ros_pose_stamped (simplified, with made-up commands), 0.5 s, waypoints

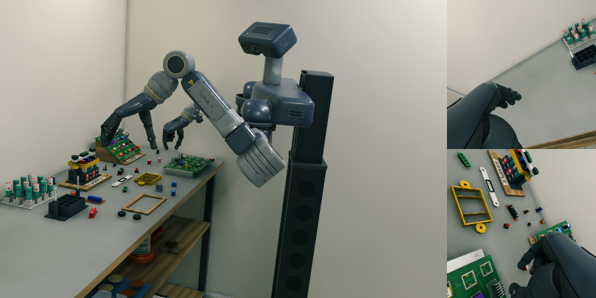R 400 -385 106, 5 -20 -98, 95 31 -2, 13, tips 14 27 124, 15 67 126, 6 43 74, -10 40 66, -22 39 60. L 394 428 330, 0 0 -100, -100 0 0, 96, tips 15 12 123, 21 -106 124, 4 -106 125, -13 -107 122, -28 -104 102. Base. Camera 133 1589 650, 2 -97 -26, -100 -5 9
right_pose: {position: {x: 0.4001, y: -0.3855, z: 0.1058}, orientation: {x: 0.581, y: 0.807, z: -0.068, w: 0.077}}
right_gripper: {position: 0.0128}
right_thumb: {thumb_x: 0.0143, thumb_y: 0.0273, thumb_z: 0.1240}
right_index: {index_x: 0.0147, index_y: 0.0666, index_z: 0.1257}
right_middle: {middle_x: 0.0064, middle_y: 0.0435, middle_z: 0.0738}
right_ring: {ring_x: -0.0097, ring_y: 0.0402, ring_z: 0.0663}
right_little: {little_x: -0.0217, little_y: 0.0387, little_z: 0.0595}
left_pose: {position: {x: 0.3943, y: 0.4279, z: 0.3297}, orientation: {x: 0.707, y: -0.707, z: 0.000, w: 0.001}}
left_gripper: {position: 0.0960}
left_thumb: {thumb_x: 0.0151, thumb_y: 0.0120, thumb_z: 0.1231}
left_index: {index_x: 0.0211, index_y: -0.1057, index_z: 0.1242}
left_middle: {middle_x: 0.0040, middle_y: -0.1062, middle_z: 0.1253}
left_ring: {ring_x: -0.0125, ring_y: -0.1069, ring_z: 0.1215}
left_little: {little_x: -0.0281, little_y: -0.1044, little_z: 0.1022}
base: {forward: 0.0000, left: 0.0000, turn_left: 0.000}

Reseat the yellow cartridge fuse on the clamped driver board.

right_pose: {position: {x: 0.3588, y: -0.3573, z: 0.1058}, orientation: {x: 0.264, y: 0.960, z: -0.037, w: 0.091}}
right_gripper: {position: 0.0119}
right_thumb: {thumb_x: 0.0139, thumb_y: 0.0270, thumb_z: 0.1240}
right_index: {index_x: 0.0146, index_y: 0.0666, index_z: 0.1256}
right_middle: {middle_x: 0.0060, middle_y: 0.0421, middle_z: 0.0724}
right_ring: {ring_x: -0.0097, ring_y: 0.0403, ring_z: 0.0654}
right_little: {little_x: -0.0215, little_y: 0.0388, little_z: 0.0596}
left_pose: {position: {x: 0.3942, y: 0.4285, z: 0.3294}, orientation: {x: 0.707, y: -0.707, z: 0.000, w: 0.001}}
base: {forward: -0.0001, left: 0.0001, turn_left: 0.000}
